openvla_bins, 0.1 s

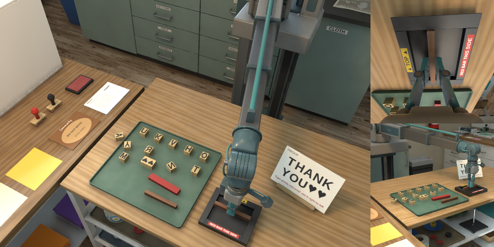R 148 265 1057, 0 68 74, -47 65 -60, 11. Camera 997, 0 -68 -73

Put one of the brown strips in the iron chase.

128 129 130 128 128 128 17
